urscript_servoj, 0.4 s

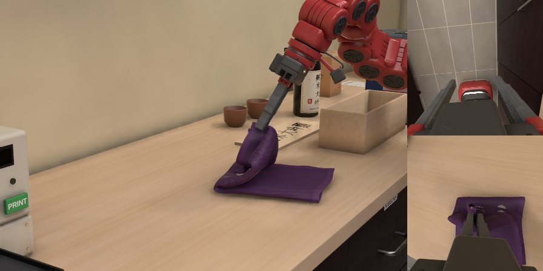R joints 38 11 31 32 66 -39 76, 473 -519 124, 30 -37 -88, -95 -22 -23, 7. L joints 9 34 -21 -3 8 -29 33, 658 -49 95, 0 0 -100, 0 -100 0, 80. Torso joints 698. Camera 1584 57 407, -82 -52 -24, -54 84 1
servoj([0.6677, 0.1971, 0.5332, 0.5668, 1.1474, -0.6766, 1.3225]) # right
rq_move(233) # right
servoj([0.1609, 0.5915, -0.3721, -0.0471, 0.1363, -0.5120, 0.5684]) # left
rq_move(0) # left
set_torso([0.698])

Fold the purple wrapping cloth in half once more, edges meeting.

servoj([0.6963, 0.1335, 0.5432, 0.6162, 1.1517, -0.6518, 1.4771]) # right
rq_move(237) # right
servoj([0.1659, 0.5950, -0.3756, -0.0462, 0.1439, -0.5149, 0.5705]) # left
set_torso([0.693])
